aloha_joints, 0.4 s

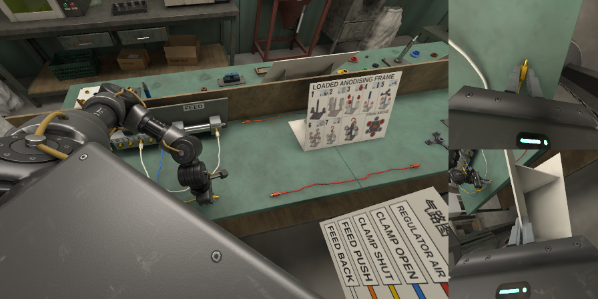R joints 87 93 -83 130 -64 29 104, 330 -375 320, 6 62 -79, 53 -69 -50, 3. L joints 53 48 -104 122 -47 -45 -85, 317 232 14, 14 -17 -97, -78 -63 0, 15. Torso joints 872. Base. Head 33 55. Camera 111 39 737, 48 31 -82, 54 -84 0
[0.931, 0.830, -1.824, 2.136, -0.824, -0.789, -1.485, 0.14, 1.513, 1.619, -1.453, 2.270, -1.113, 0.506, 1.823, 0.03, 0.872, 0.000, 0.000, 0.000, 0.574, 0.961]

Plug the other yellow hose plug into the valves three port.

[0.975, 0.842, -1.827, 2.185, -0.881, -0.779, -1.408, 0.00, 1.511, 1.620, -1.455, 2.267, -1.110, 0.510, 1.820, 0.00, 0.873, 0.000, 0.000, 0.000, 0.573, 0.961]
